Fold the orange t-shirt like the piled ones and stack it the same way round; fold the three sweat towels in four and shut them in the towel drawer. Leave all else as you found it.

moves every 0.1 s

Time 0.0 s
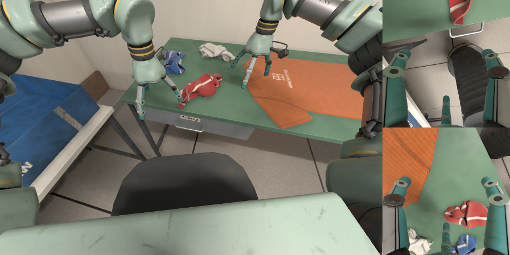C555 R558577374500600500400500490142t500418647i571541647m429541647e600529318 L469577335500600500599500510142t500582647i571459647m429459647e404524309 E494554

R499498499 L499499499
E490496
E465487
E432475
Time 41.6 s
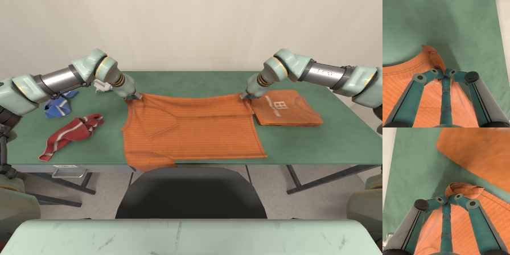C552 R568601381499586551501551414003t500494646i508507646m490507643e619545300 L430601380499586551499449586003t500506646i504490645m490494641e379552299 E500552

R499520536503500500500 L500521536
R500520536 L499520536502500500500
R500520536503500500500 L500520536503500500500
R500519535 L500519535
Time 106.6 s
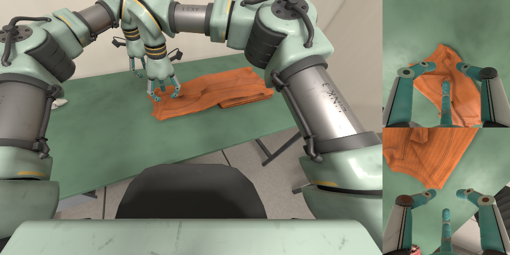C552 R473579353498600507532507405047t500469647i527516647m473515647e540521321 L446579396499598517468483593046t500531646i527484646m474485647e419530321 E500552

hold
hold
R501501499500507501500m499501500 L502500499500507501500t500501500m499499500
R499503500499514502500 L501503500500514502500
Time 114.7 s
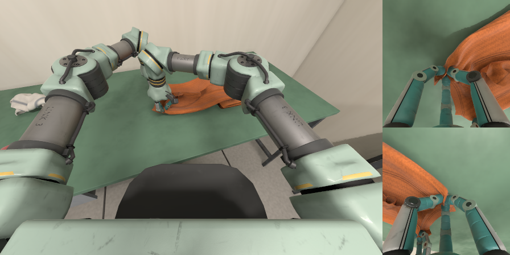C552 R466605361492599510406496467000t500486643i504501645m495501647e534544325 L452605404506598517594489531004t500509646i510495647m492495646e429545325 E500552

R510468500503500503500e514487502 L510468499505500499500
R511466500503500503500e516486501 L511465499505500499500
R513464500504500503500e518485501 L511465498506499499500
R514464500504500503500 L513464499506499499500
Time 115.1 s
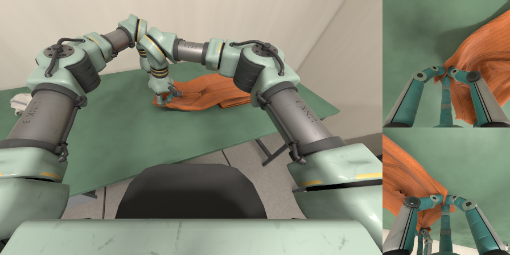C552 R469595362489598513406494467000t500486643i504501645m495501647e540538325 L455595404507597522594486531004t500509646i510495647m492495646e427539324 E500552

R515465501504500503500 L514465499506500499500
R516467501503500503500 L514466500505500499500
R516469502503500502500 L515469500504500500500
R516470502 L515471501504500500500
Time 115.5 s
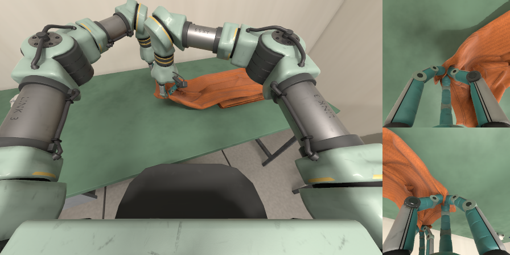C552 R473584363486597517406492467000t500486643i504501645m495501647e547532325 L459584405508596528594484530004t500509646i510495647m492495646e427533323 E500552

R517472502502500501500 L517472501504500500500
R518472503502500502500 L517472502504500500500
R519473503502500502500 L518473502503500500500
R519474503502500502500 L519474502503500501500
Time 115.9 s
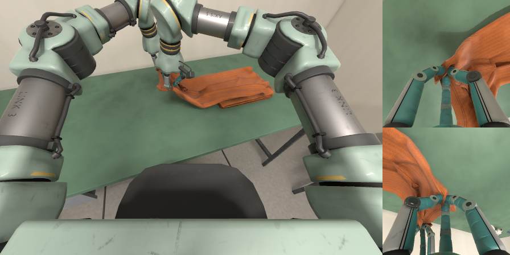C552 R479575364484597520406491467000t500486643i504501645m495501647e552527324 L464575407508595531594482529004t500509646i510495647m492495646e432529323 E500552

R518476503 L518476501503500501500
R516479503502500501500 L517478501504500501500
R513482503502500501500 L513481501504500500500
R511485502502500502500 L511486500504500500500
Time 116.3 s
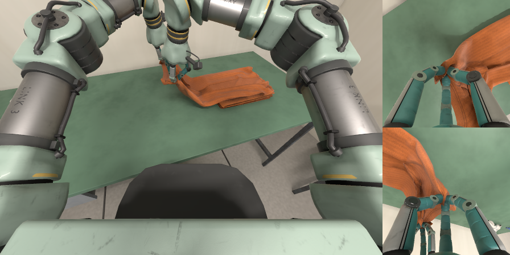C552 R484568365483596522406491466000t500486643i504501645m495501647e557524323 L469568408507593535594482529004t500509646i510495647m492495646e437525323 E500552

L507491499
hold
hold
L500498498
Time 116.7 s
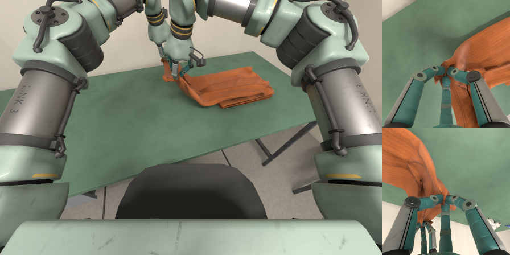C552 R485566366481596522406490466000t500486643i504501645m495501647e559523323 L471566408507593537594482528004t500509646i510495647m492495646e438524323 E500552

hold
hold
R501498498
hold
L499499497
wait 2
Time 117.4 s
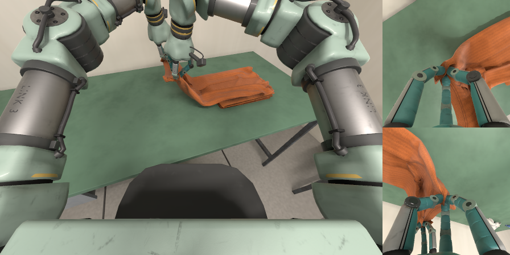C552 R485566366481596522406490466000t500486643i504501645m495501647e559523323 L471566408507593537594482528004t500509646i510495647m492495646e438524323 E500552

hold
hold
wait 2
B500499500
B502493500
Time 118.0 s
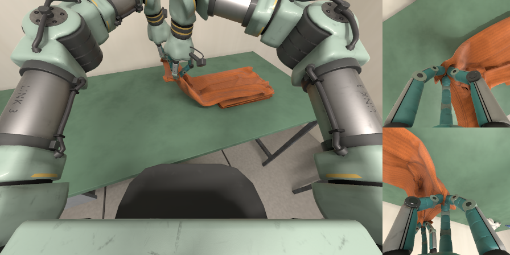C552 R485566366481596522406490466000t500486643i504501645m495501647e559523323 L471566408507593537594481528004t500509646i510495647m492495646e438524323 E500552

B505484500
B508475500
B511466500
B514458500
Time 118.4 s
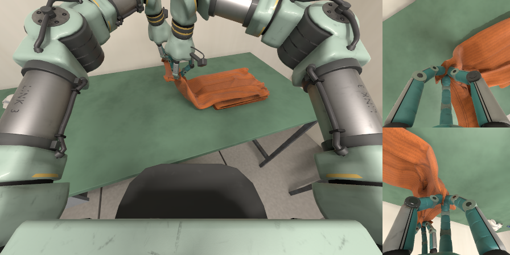C552 R486566366482596523406490466000t500486643i504501645m495501647e561523323 L472566408507593537594481528004t500509646i510495647m492495646e440524323 E500552

B516451500
B517446500
L501498497t500469477 B519441500
B520437500
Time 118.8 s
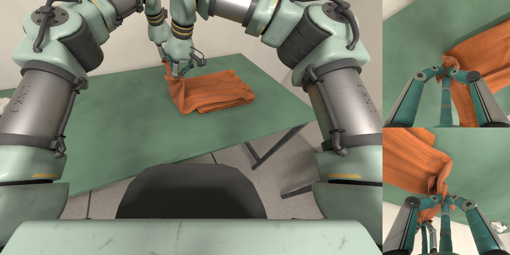C552 R486566366481596522406490466000t500486643i504502645m495501647e560523323 L471566408507593537594482528004t500509646i510494647m492495646e439524323 E500552

B521435500
B521434500
B521435500
Lm536522464 B520437500
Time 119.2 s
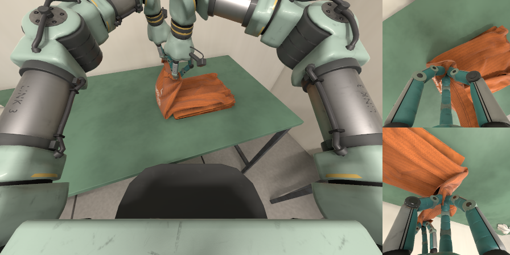C552 R485566366481596522406490466000t500487642i503502645m494501647e559523323 L471566408507593537594482528004t500508646i510494647m492495646e437524323 E500552

B519440500
Rm539480459 B518445500
B516451500
Ri466480463 B513458500
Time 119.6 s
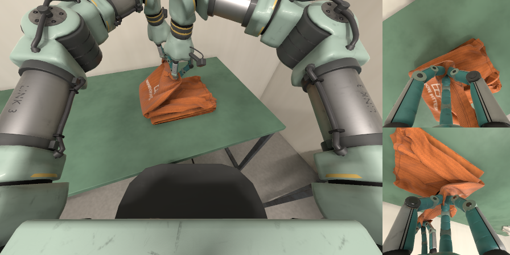C552 R485566366481596522406489466000t500487642i503502645m494501647e558523323 L471566408507593537594482528004t500508646i510494647m492495646e437524322 E500552

B511465501
B509474501
B506483500
B502492500
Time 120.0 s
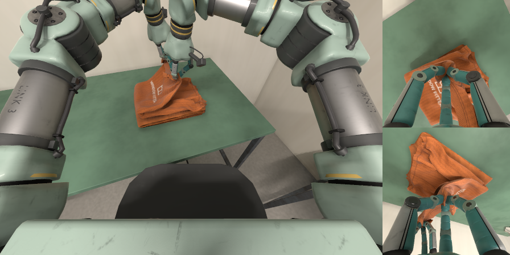C552 R485566366481596522407489466000t500487642i503503645m494501647e558523323 L470566408507593537594482528004t500509646i510494647m492495646e436524322 E500552

hold
hold
hold
hold
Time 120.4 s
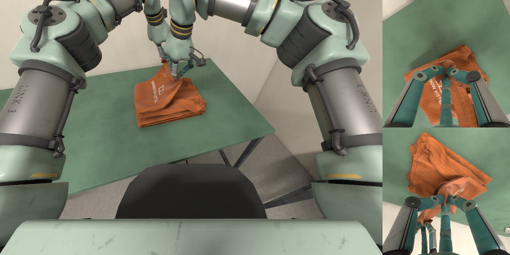C552 R485566366481596523406490466000t500487642i503503645m494501647e559523323 L471566408507593537594481528004t500509646i510494647m492495646e438524323 E500552

hold
hold
hold
hold
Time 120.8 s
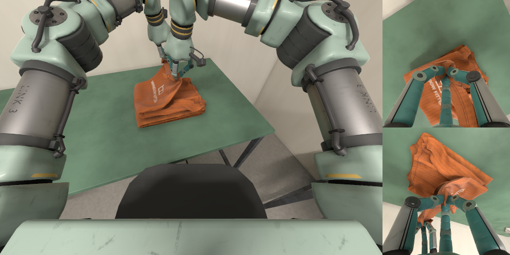C552 R485566366481596522406490466000t500487642i503503645m494501647e559523323 L471566408507593537594482528004t500509646i510494647m492495646e438524323 E500552

hold
hold
hold
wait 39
R500499498 L499499497 B500499500
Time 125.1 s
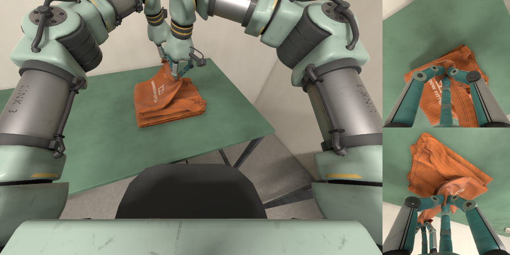C552 R485566366481596522406490466000t500487642i503503645m494501647e559523323 L471566408507593537594481528004t500509646i510494647m492495646e438524323 E500552

R498499498 L498499497 B501498500
R497499497 L496499496 B501496500
R495499497 L495499496 B502495500
R493498496 L493499495 B503493500
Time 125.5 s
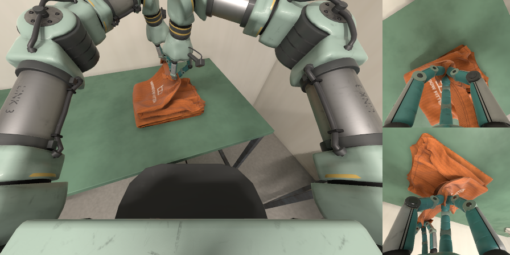C552 R484566365481596522406490466000t500487642i503503645m494501647e558523323 L469566408507593537594481528004t500509646i510494647m492495646e436524322 E500552

R490498495 L491498494 B503492500
R489499494 L489499494 B503491500
R488499493 L487498492 B504489500
R486498493 L485498492 B505488500
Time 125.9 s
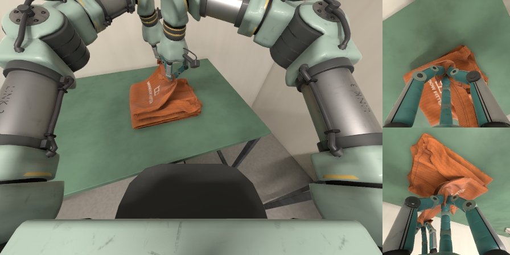C552 R480566364481596522406490466000t500487642i503503645m494501647e555522323 L466566406507593537594481528004t500509646i510494647m492495646e431524322 E500552

R485498493 L485499492 B505487500
R483498493 L484499492 B505486500
R483499492 L482499491 B505486500
R482499491 L482498491 B505485500
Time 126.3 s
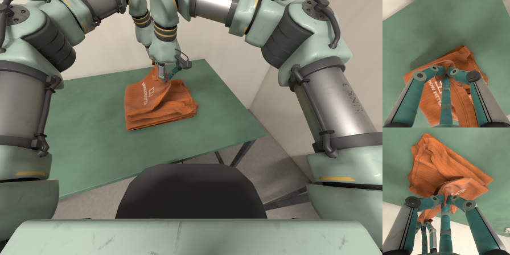C552 R474566362481596522406490466000t500487642i503503645m494501647e549522322 L460566404507593537594481528004t500509646i510494647m492495646e423523320 E500552

R481499491 L481499491 B505485500
R481498491 L481499491 B506485500
R481498492 L481499491 B506484500
R481499492 L480498491 B506484500
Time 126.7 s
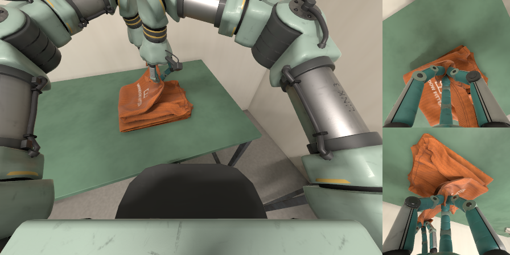C552 R468566359482596522406490466000t500487642i503503645m494501647e544522322 L453566402507593537594481528004t500509646i510494647m492495646e417523318 E500552

R482499492 L481498491 B505485501
R482499492 L482498491 B505486500
R482498491 L482498491 B505486500
R483498492 L483498492 B505487500
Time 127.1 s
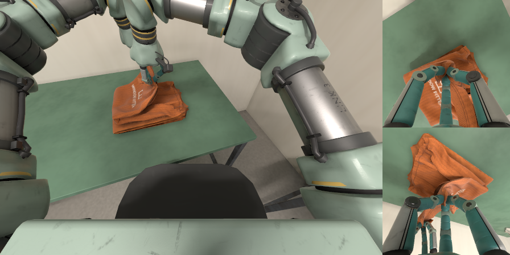C552 R462566357481596522406490466000t500487642i503503645m494501647e538522321 L447566399507593537594481528004t500509646i510494647m492495646e410523315 E500552

R485499493 L485499492 B504488500
R486499493 L486499493 B504489500
R487499493 L487499493 B504490500
R489498494 L489498494 B503491500
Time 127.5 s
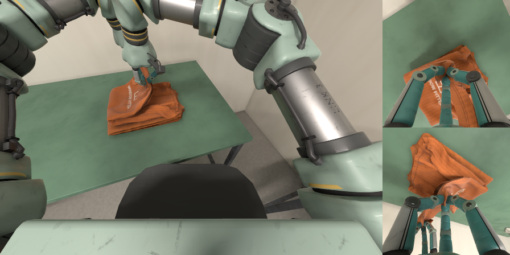C552 R457566355481596522406490466000t500487642i503503645m494501647e533521320 L442566397507593537594481528004t500509646i510494647m492495646e406523313 E500552

R491498495 L490499495 B503492500
R493498495 L492498495 B502494500
R495499496 L495498496 B501496500
R496499497 B501497500
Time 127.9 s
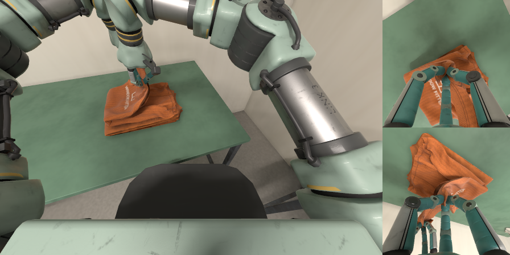C552 R454566354481596522406490466000t500487642i503503645m494501647e531521319 L439566396507593537594481528004t500509646i510494647m492495646e404523312 E500552

L498498497
hold
hold
hold
hold
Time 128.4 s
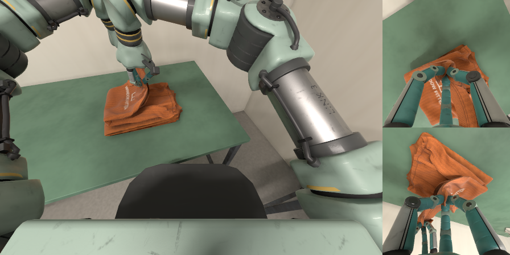C552 R454566354481596522406490466000t500487642i503503645m494501647e531521319 L439566396507593537594481528004t500509646i510494647m492495646e404523312 E500552

hold
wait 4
R505504500499500500500 L505504500499500501500
R510509502 L510509503498500501500
R515516504498500499500 L515516505497500502500
